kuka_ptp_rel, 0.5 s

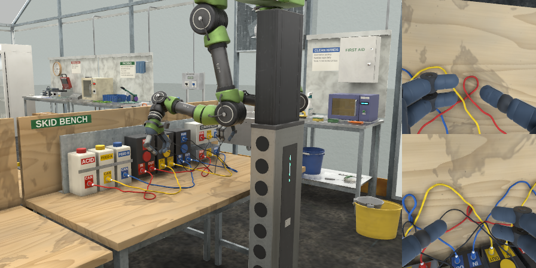R joints -39 -29 130 -28 -113 -58, 255 -122 204, 10 21 -97, -4 98 20, 50, tips 0 -34 131, 12 33 132, -12 33 132. L joints 10 -21 123 -43 -103 -115, 262 333 203, -26 0 -97, 0 100 0, 24, tips 0 21 130, 12 -20 130, -12 -20 130. Torso joints 830. Base. Camera -920 1420 546, 65 -74 -16, -75 -66 0

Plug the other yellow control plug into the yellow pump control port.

END
